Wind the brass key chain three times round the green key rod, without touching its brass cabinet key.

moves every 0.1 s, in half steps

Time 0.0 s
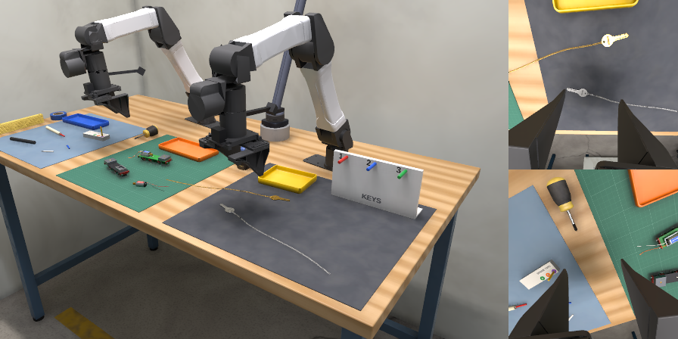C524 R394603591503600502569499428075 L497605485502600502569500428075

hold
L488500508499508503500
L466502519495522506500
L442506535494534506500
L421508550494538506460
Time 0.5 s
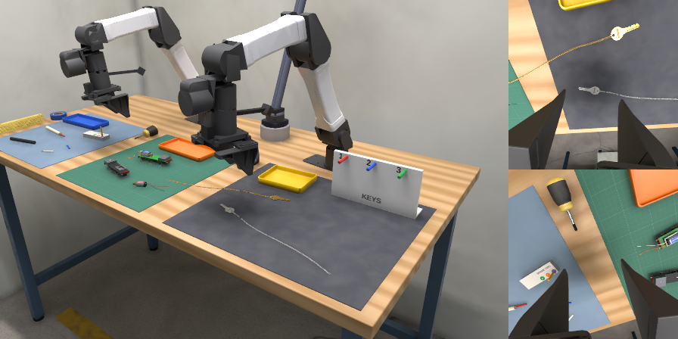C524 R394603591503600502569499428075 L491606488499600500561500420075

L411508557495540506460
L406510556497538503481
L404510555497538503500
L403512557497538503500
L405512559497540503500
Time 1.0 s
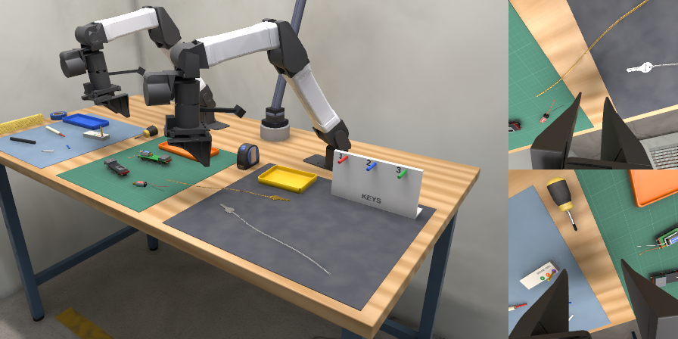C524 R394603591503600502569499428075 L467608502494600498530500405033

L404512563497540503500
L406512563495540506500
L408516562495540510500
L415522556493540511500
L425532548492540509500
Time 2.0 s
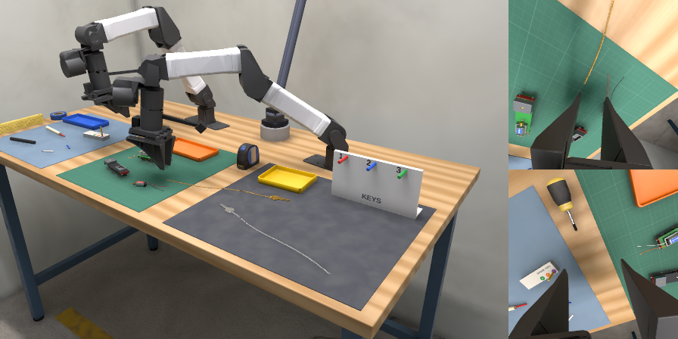C524 R394603591503600502569499428075 L440617519487599497477495403033

hold
hold
L503510503
L518532511
L535554518
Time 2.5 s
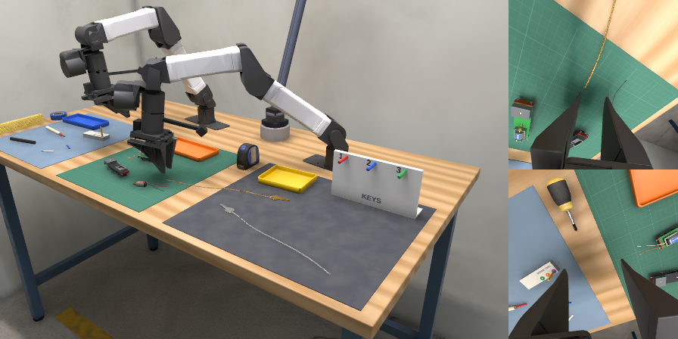C524 R394603591503600502569499428075 L442621521487599498476495403033

L534552517
L518536509
L503522501
L501516502
L499516504499500503497
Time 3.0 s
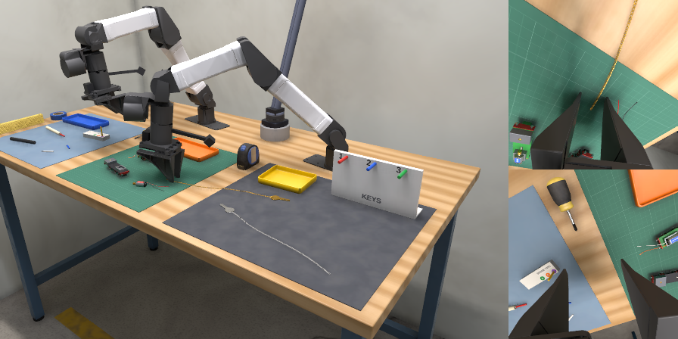C524 R394603591503600502569499428075 L445628522487599498476495403031

L500514500498500501496
L500516500500500500497
hold
L499516503499500498497
hold
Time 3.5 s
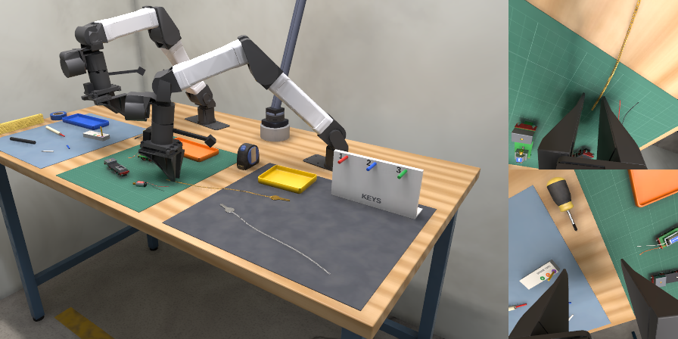C524 R394603591503600502569499428075 L445628522487599498476495403024

L497514499499500498497
L497514499
L497514497498500501497
L497514499
L499516496499500498497
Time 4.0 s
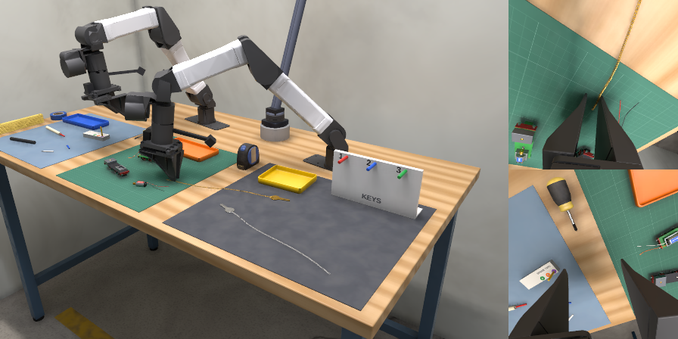C524 R394603591503600502569499428075 L445628522487599498476495403015

L497516499499500498500
L498514501497500499497
hold
L499514496497500499497
hold
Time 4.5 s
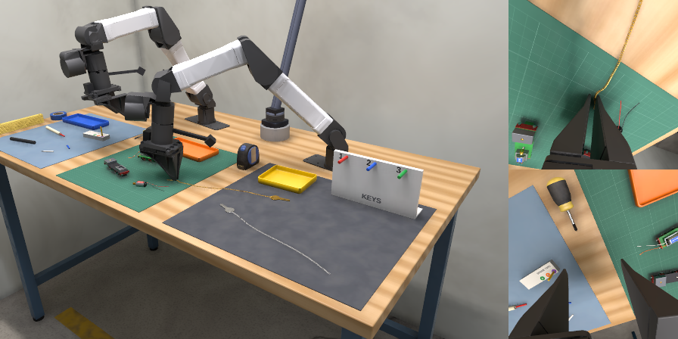C524 R394603591503600502569499428075 L445628523487599498476495403008

L498514494500500500497
hold
L498514501497500499497
hold
hold
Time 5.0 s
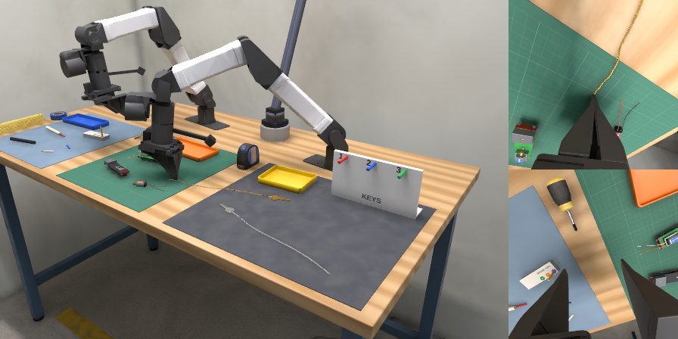C524 R394603591503600502569499428075 L445628523487599497476494403000

L501490491503492489500
L511468488506484479500
L538456476506478479500
L572458461503476484500
L593466450501474491500
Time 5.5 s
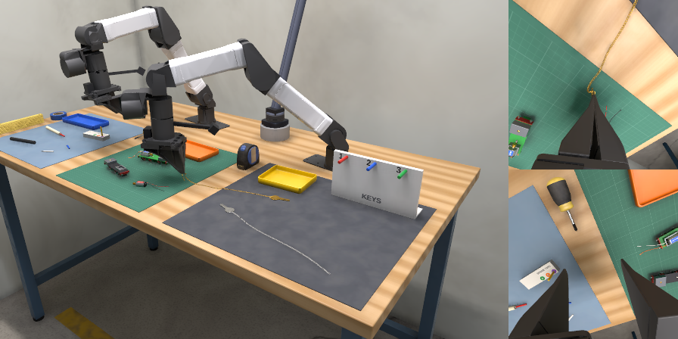C524 R394603591503600502569499428075 L454621517500600500489500401000

L599470446501474497500
L601474448500474500500
L601476448501476502500
L602480450501476502500
L604484449500476500500
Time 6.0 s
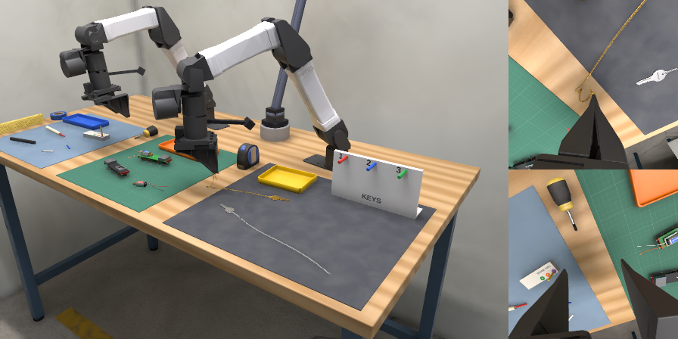C524 R394603591503600502569499428075 L477616504500600500510500400000

L606488450500476500500
L606488450500476500500
L604486449500478500500
L602486450500478500500
L602486450501476502500
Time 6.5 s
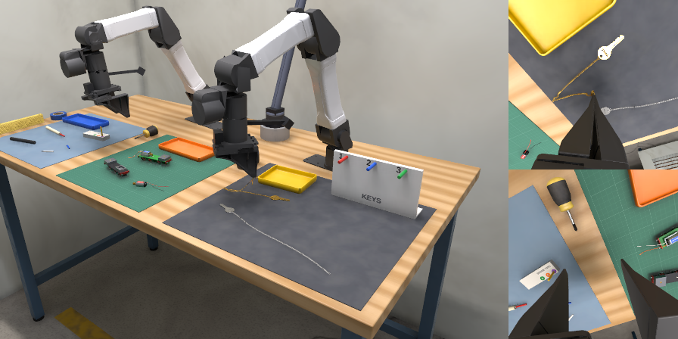C524 R394603591503600502569499428075 L502613492500600500529499404000

L602486452503476501500
L602486450500478500500
L604488449500478500500
L604488449500476500500
L605486448502476499500
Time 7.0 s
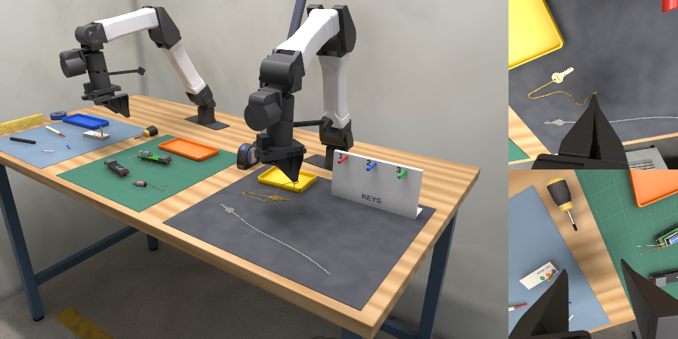C524 R394603591503600502569499428075 L525610479500600499548499412000

L602486452503478501500
L602484450501478502500
L601486448500476500500
L601490448500476500500
L600492450503476501500
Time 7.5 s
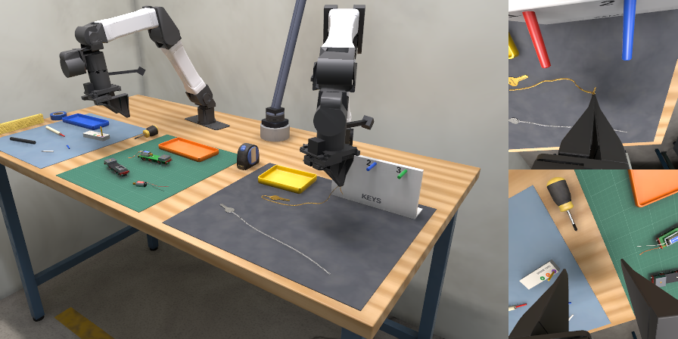C524 R394603591503600502569499428075 L549607467500600499563499423000

L602490450503476501500
L594490452503476501500
L585490457501478502500
L567494467500478500500
L549496476500478500500
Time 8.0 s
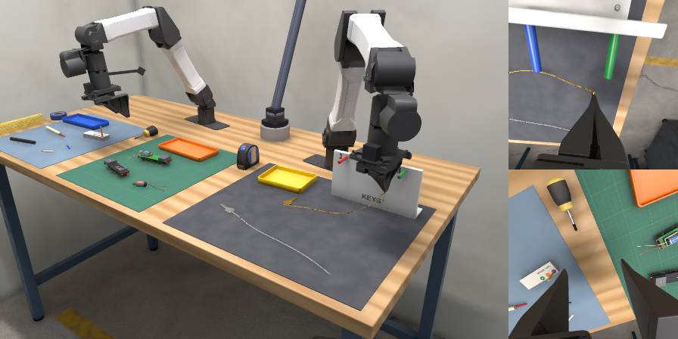C524 R394603591503600502569499428075 L569605457500600500577500436000

L529500487
L513500494502492499500
hold
L504500499500498500500
hold
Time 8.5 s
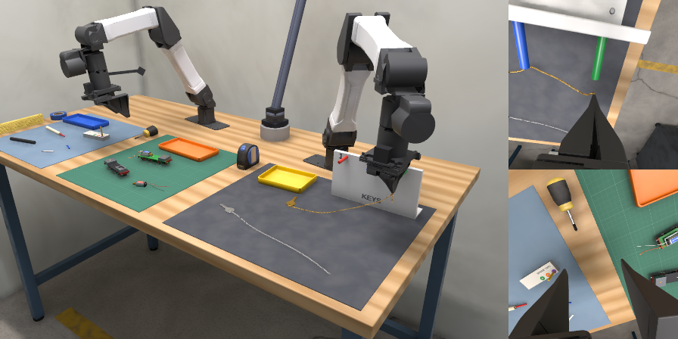C524 R394603591503600502569499428075 L571605456500600500580500440000

hold
hold
hold
hold
hold
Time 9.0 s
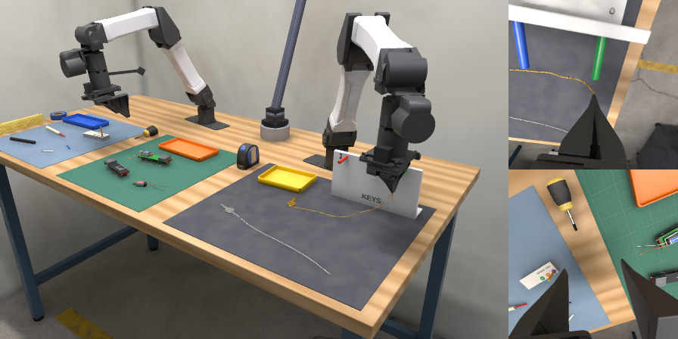C524 R394603591503600502569499428075 L571605456500600500580500440000

hold
hold
hold
hold
hold
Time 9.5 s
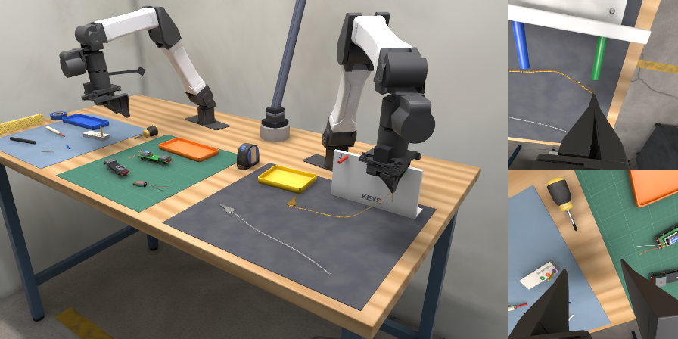C524 R394603591503600502569499428075 L571605456500600500580500440000

hold
hold
hold
hold
hold
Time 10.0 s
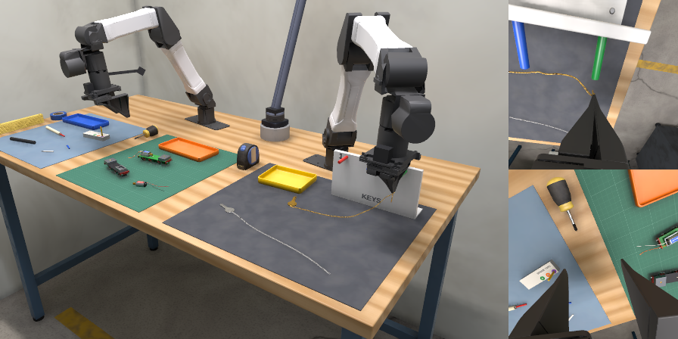C524 R394603591503600502569499428075 L571605456500600500580500440000

hold
hold
hold
hold
hold
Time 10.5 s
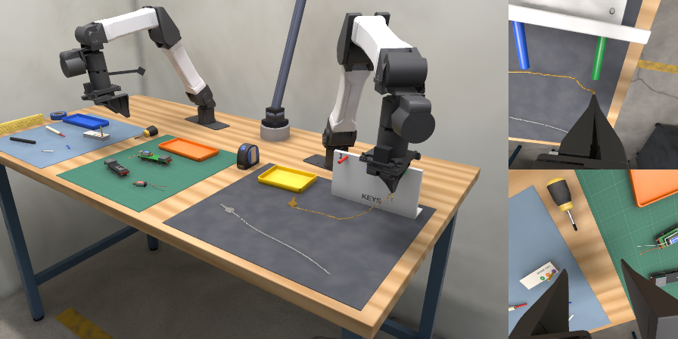C524 R394603591503600502569499428075 L571605456500600500580500440000

hold
hold
hold
hold
hold
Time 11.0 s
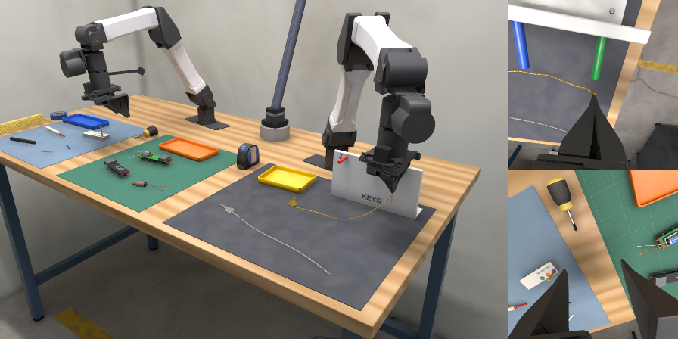C524 R394603591503600502569499428075 L571605456500600500580500440000

hold
hold
hold
hold
hold
